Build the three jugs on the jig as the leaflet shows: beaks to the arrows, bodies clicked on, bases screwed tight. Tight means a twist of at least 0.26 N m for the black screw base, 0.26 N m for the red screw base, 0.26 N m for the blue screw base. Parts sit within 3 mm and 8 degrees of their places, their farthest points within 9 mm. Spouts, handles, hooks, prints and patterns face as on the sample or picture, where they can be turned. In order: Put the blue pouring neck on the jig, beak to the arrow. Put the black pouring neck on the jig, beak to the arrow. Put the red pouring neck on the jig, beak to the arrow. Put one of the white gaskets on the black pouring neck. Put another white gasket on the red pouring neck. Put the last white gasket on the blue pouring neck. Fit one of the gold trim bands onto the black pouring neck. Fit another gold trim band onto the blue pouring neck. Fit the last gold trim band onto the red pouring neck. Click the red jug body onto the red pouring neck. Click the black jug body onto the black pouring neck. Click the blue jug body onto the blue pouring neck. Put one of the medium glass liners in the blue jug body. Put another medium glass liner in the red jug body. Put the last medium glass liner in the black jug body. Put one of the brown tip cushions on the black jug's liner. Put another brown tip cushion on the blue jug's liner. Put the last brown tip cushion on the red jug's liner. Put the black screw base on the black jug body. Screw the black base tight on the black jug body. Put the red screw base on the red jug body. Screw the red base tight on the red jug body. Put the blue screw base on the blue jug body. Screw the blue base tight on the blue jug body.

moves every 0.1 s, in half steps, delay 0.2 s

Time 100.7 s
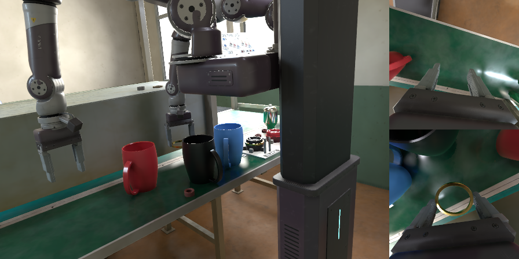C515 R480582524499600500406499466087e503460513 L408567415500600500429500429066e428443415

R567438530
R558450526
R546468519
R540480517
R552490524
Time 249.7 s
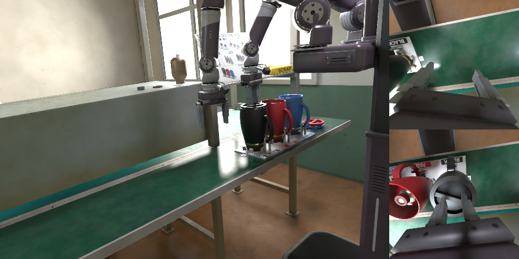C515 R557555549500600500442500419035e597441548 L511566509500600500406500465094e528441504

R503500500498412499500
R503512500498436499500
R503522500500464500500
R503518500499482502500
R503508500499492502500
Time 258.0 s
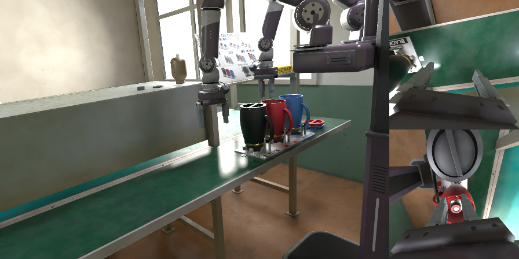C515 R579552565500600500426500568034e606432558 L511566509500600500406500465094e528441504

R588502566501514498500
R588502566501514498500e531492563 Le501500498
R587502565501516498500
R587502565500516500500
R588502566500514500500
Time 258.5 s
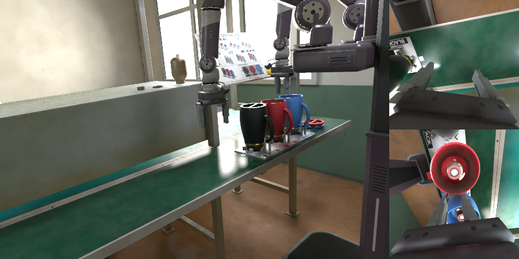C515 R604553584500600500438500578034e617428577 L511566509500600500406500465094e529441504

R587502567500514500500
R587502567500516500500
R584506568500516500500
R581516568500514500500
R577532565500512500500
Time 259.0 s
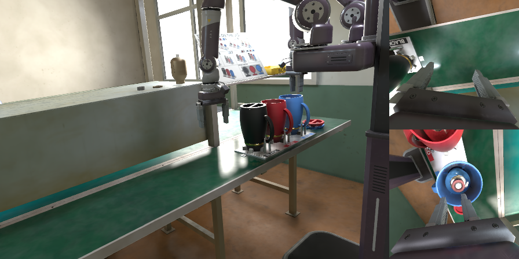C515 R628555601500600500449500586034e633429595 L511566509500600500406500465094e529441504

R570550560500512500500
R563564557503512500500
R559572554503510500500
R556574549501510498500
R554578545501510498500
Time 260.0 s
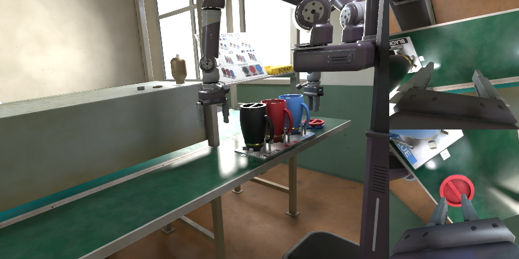C515 R656589623500600500464500593034e657461615 L511566509500600500406500465094e529441504

hold
R500500500501500498500
L501498498
hold
hold
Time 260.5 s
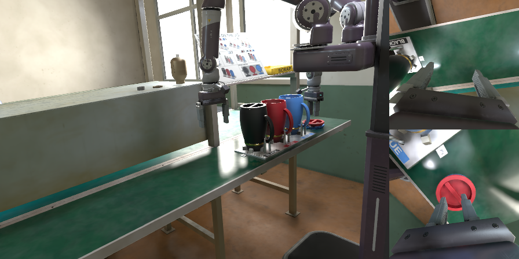C515 R656594624500600500465500594034e658468616 L511566509500600500406500465094e529441504

hold
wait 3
R500500497
hold
hold
hold
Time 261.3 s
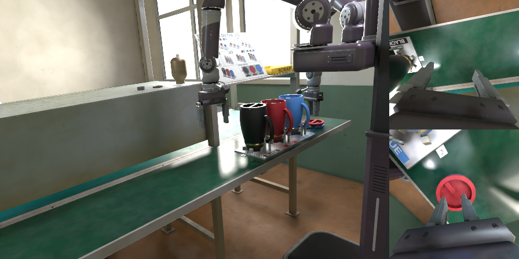C515 R656594624500600500465500594034e658468614 L511566509500600500406500465094e529441504

R502502501500490500500
R502506501500480500500
R502508501500472500500
R503510502499468502500
R503512502499466502500
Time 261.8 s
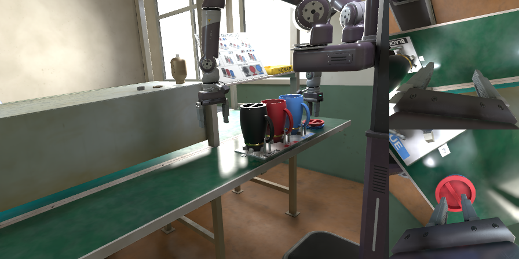C515 R656595625500600500456500590034e658469614 L511566509500600500406500465094e529441504

R503512502500466500500
R502512504502472501500
R502514501502478501500
R501520498500486500500
R501524498500492500500
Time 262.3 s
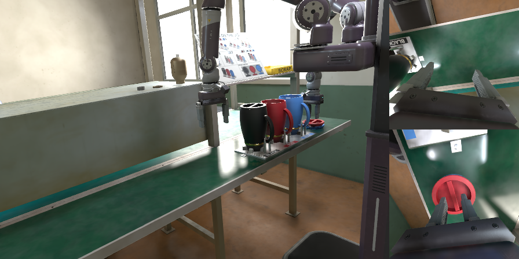C515 R656599626500600500431500572034e658473617 L511566509500600500406500465094e529441504

R501524498
R500522500
R500512500
hold
hold
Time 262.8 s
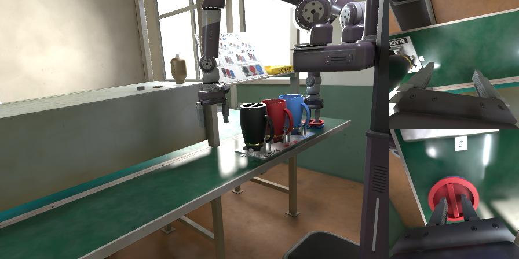C515 R656605626500600500428500569034e658478617 L511566509500600500406500465094e529441504

hold
R503498500500500500466
hold
R501500498
hold
hold
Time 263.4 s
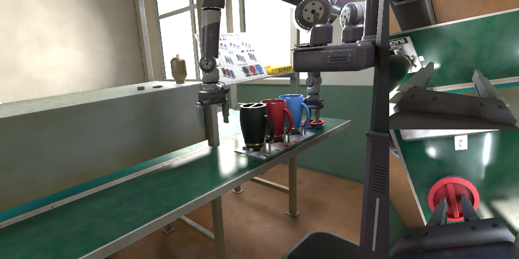C515 R656605626500600500428500569034e658479617 L511566509500600500406500465094e529441504

hold
hold
R501498498
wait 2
R501486498
R501470498
R500442500
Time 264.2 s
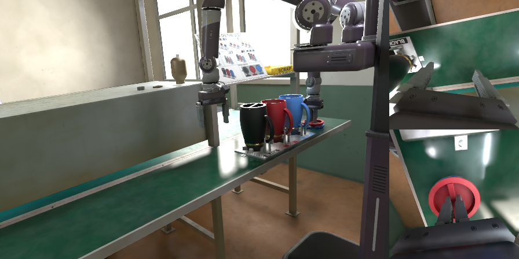C515 R656605626500600500428500569011e658479617 L511566509500600500406500465094e529441504

R500416497
R495398494500496500500
R487394488500492500500
R473394482498486499500
R462398477498480499500
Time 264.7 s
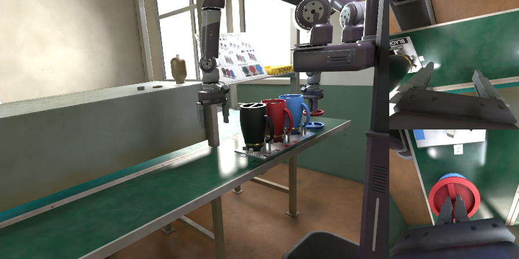C515 R656588626500600501427499569011e658462616 L511566509500600500406500465094e529441504

R458406473500478500500
R458414473499476502500
R454430471497474500500
R451450466497472500500
R445462464499470502500
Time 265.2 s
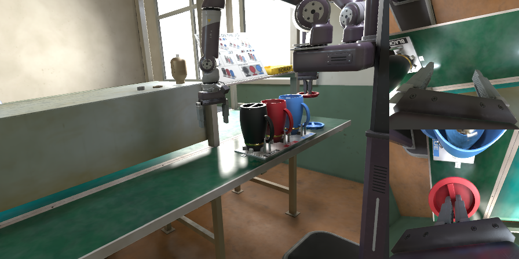C515 R646562621500600501417500555011e649436610 L511566509500600500406500465094e529441504

R436476459499466502500
R428488456499462502500
R426494455499460502500
R426496455499460502500
R427496458499460502500
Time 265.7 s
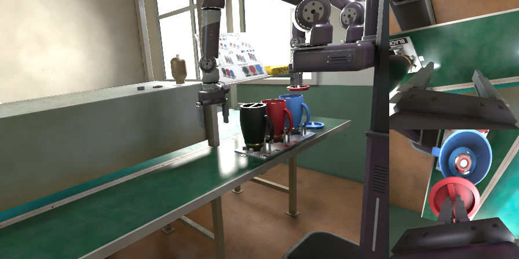C515 R629552612501600501404500529011e635427601 L511566509500600500406500465094e529441504

R427496458499460502500
R426494459500460500500
R424494458500460500500
R424494458499460502500
R424494458499460502500
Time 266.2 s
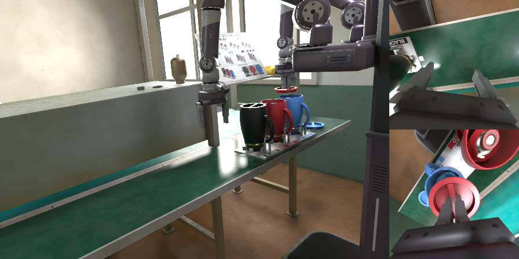C515 R609552601501600500400501492011e621427590 L511566509500600500406500465094e529441504

R424494461499460502500
R427496461499462502500
R435498464499466502500
R444500471499470502500
R461506478499478502500
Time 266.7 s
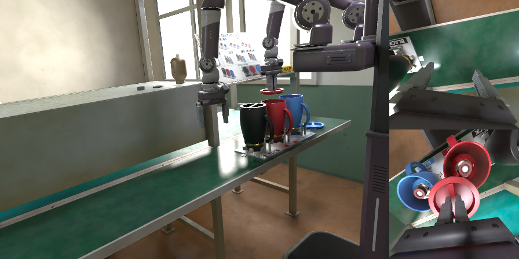C515 R588550590501600500409501458011e611428578 L511566509500600500406500465094e529441504

R476508485500486503500
R490504493
R498500499500498500500
hold
R503498500
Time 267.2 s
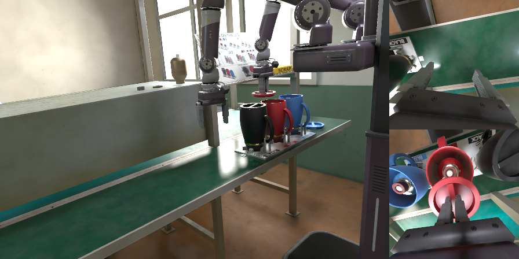C515 R578552585500600500418500443011e606432573 L511566509500600500406500465094e529441504

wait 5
R504498501
hold
R504496501
hold
hold
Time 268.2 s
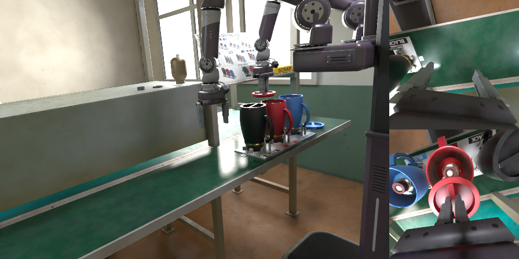C515 R579552585500600500418500443011e606432573 L511566509500600500406500465094e529441504

hold
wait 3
R513502482
R526508465
R532510457
R532508457
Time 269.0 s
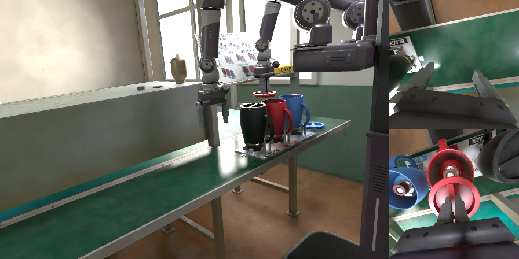C515 R580553583500600500418500443011e606431573 L511566509500600500406500465094e529441504

R526506465
R520504477
R511508488
R505514496
R503512500
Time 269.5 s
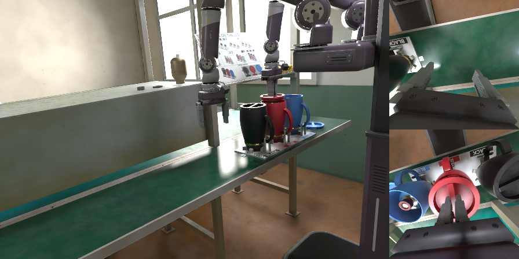C515 R586555574500600500418500442011e605431568 L511566509500600500406500465094e529441504

R503508500
R503506500
R503506500
hold
hold
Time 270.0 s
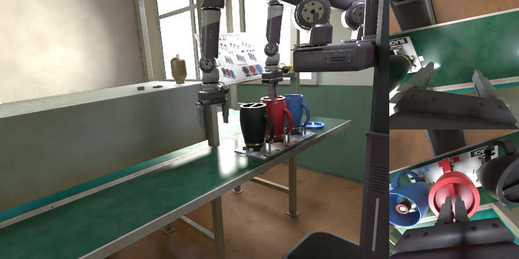C515 R586558574500600500418500443011e603434568 L511566509500600500406500465094e529441504

hold
hold
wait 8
R503504500500524500500
R503504500500554500500
R503504500502578501500
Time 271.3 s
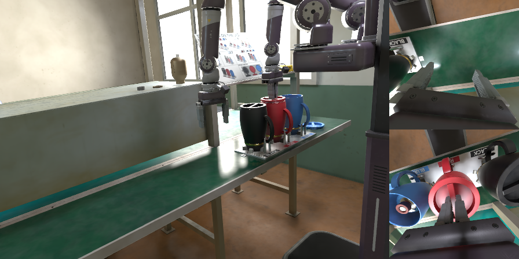C515 R586558574500600500417500444011e603434568 L511566509500600500406500465094e529441504

R503504500502594501500
R503504500500602500500
R504504501500604500500
R504504501503604500500
R504504501501604498500
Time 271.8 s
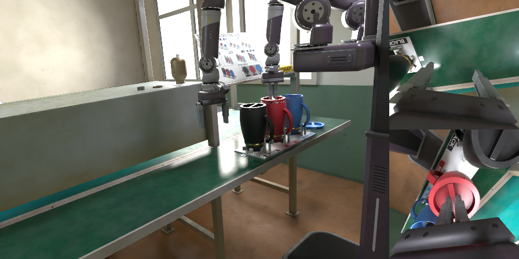C515 R586558573500600500402500520011e603434568 L511566509500600500406500465094e529441504

R504504501501604498500
R504502501501604498500
R506502499501604498500
R506502499501600498500
R506502499501576498500
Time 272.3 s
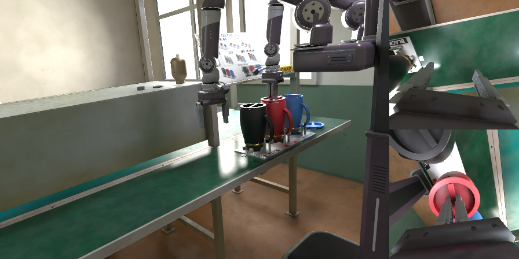C515 R586558574499600500461500592011e603434568 L511566509500600500406500465094e529441504

R506504499501548498536
R506504499500524497500
hold
hold
R503494500500498500500
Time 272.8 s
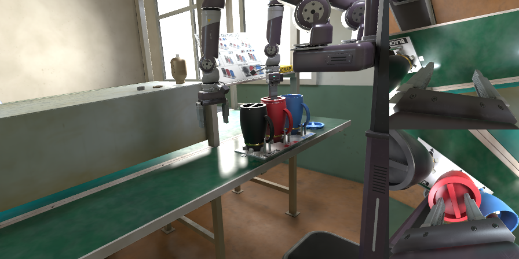C515 R586559573500600500510500599047e603434568 L511566509500600500406500465094e529441504

R503482500502488501500
R503472500502476501500
R503478500500458500500
R503490500498442499500
R503498500500422500500
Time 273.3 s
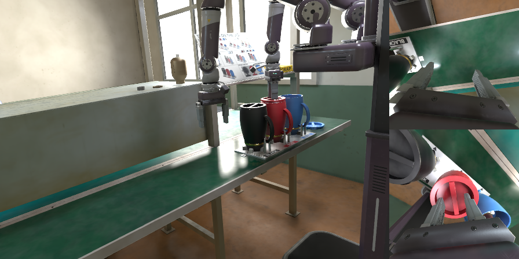C515 R587555573500600500492500600047e605431567 L511566509500600500406500465094e529441504

R502500501500404500500
R503498500500396500500
R503498500500396500500
R503498500500396500500
R503498500498394499500
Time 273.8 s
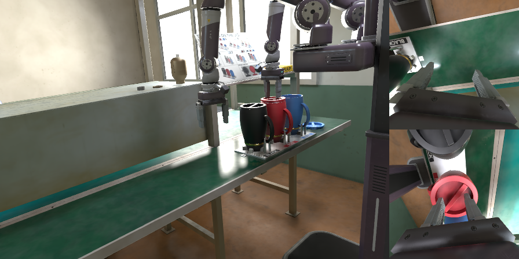C515 R586555574500600501425499566047e605431567 L511566509500600500406500465094e529441504

R503498500497396500500
R503500500499396502500
R503500500500396500500
R503498500500394500500
R503498500500396500500
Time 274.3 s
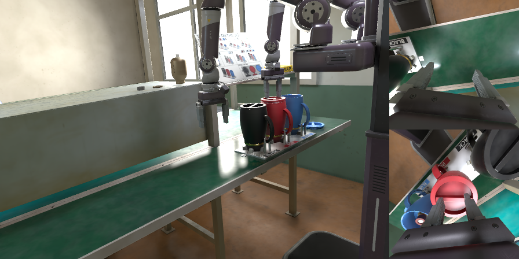C515 R586555573500600500406500466047e605431567 L511566509500600500406500465094e529441504

R503500500500396500500
R503500500500394500500
R504498501498394499500
R503498500498396499500
R503498500500396500500
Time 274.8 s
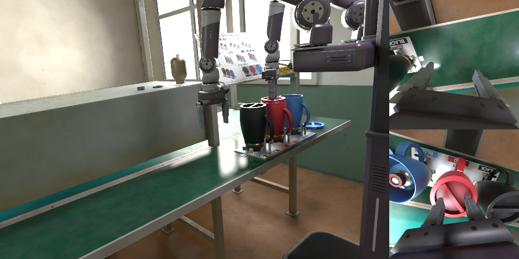C515 R586555573500600500477500403047e605431567 L511566509500600500406500465094e529441504

R503498500499394502500
R503498500499394502500
R502498501500396500500
R503498500500396500500
R503500500500396500500
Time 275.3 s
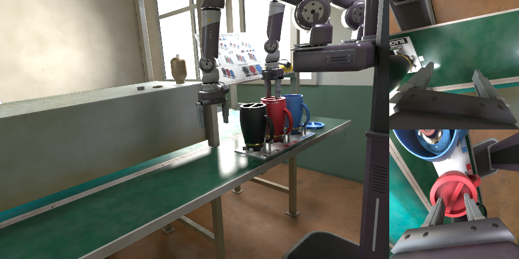C515 R586555573500600500560500420047e606431567 L511566509500600500406500465094e529441504

R503500500499394502500
R503498500499396502500
R503498500500394500500
R503498500500396500500
R503498500499398502500
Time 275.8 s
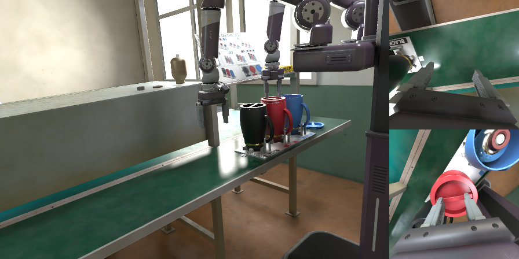C515 R586555573500600500600500505047e606431567 L511566509500600500406500465094e529441504

R503498500499402502500
R504502501500412500500
R504512501500438500500
R503522500500464500500
R503520500500482500500
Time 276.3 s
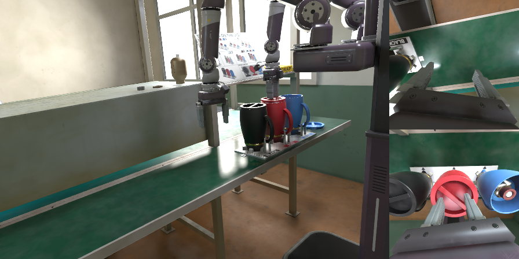C515 R587555574500600500560500580047e606431567 L511566509500600500406500465094e529441504

R503508500500492500500
R503502500
hold
hold
R503498500500500503460
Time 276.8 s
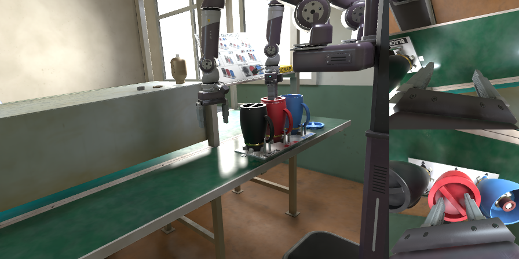C515 R586559573501600500549500587047e604435568 L511566509500600500406500465094e529441504

R503498500500500503460
R503498500500500500460
R500498500500500500486
hold
R503498500
hold
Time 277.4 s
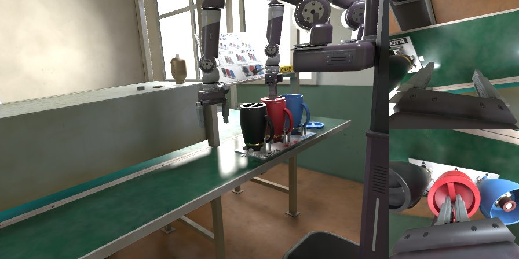C515 R586559573500600500549500587011e604434568 L511566509500600500406500465094e529441504

hold
Re490500507
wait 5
R503498500500526500500
R501498498500554500500
R501498498500580500500
R500498500500596500500
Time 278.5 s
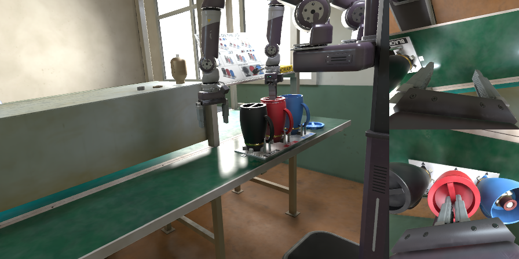C515 R586559573500600500560500580011e604434568 L511566509500600500406500465094e529441504

R500498500500602500500
R500500500500604500500
R500500500500606500500
R500500500500606500500
R500500500502604501500
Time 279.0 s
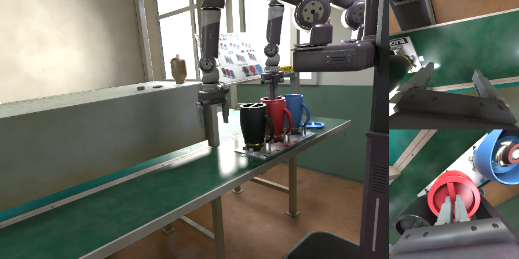C515 R586559573500600500599500511011e604435568 L511566509500600500406500465094e529441504

R499500502502606501500
R499498502500604500500
R500500503502604501500
R500500503502604501500
R500500503502606501500
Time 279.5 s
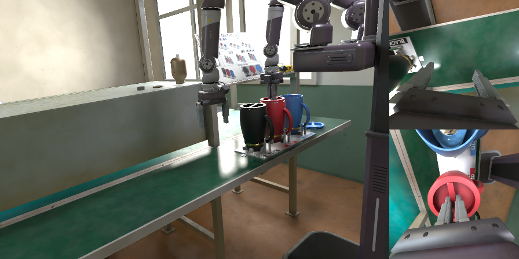C515 R585559573500600500565500424011e604435568 L511566509500600500406500465094e529441504

R500500503502606501500
R502500504502606501500
R502500504502604501500
R503500502502604501500
R503500502502606501500
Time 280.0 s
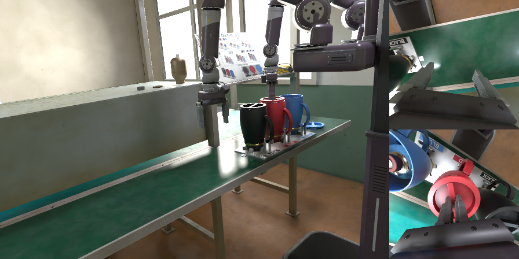C515 R585559574500600500463500407011e604435568 L511566509500600500406500465094e529441504

R503500502502606501500
R503498502502604501500
R504498501502604501500
R504498501500606500500e495498504 Le501500498
R504498501500606500500
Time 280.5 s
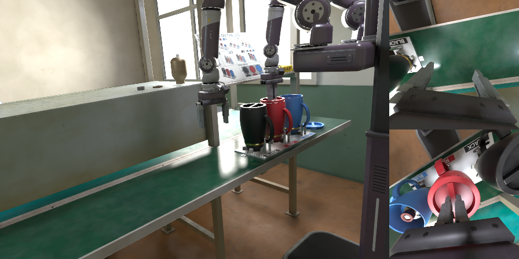C515 R586559574500600500405500470011e605435568 L511566509500600500406500465094e529441504

R506498499500604500500
R507500498502604501500
R505498496500604500500
R504498498500606500500
R504498498500606500500
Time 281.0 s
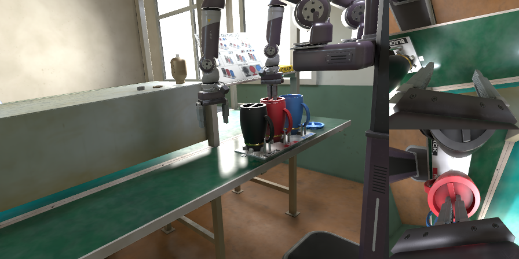C515 R586560574499600500422499562011e604435569 L511566509500600500406500465094e529441504

R502498497500600500500
R502498497500576500500
R502498497500548500500
R503498500498524499500
R503498500
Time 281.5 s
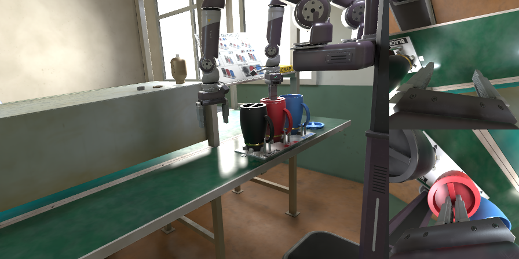C515 R586560574499600501500499600011e604435568 L511566509500600500406500465094e529441504

hold
hold
R504498498500500500536
hold
hold
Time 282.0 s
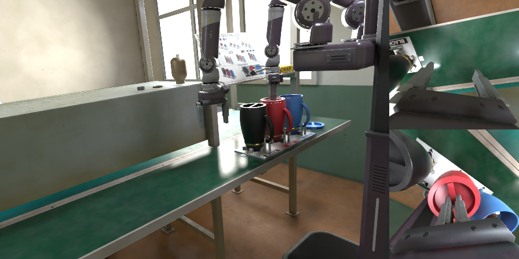C515 R586560574500600500510500599011e604435568 L511566509500600500406500465094e529441504

hold
R502496501498498499500
R500482500500488500500
R497472500500474500500
R500478500500458500500
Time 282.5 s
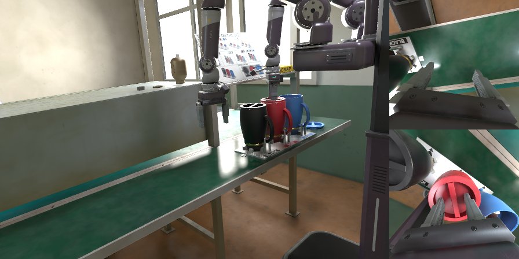C515 R586559574500600500509500600047e605434568 L511566509500600500406500465094e529441504

R503490500500442500500
R503498500500422500500
R503500500498404499500
R503500500498398499500
R503498500499396502500
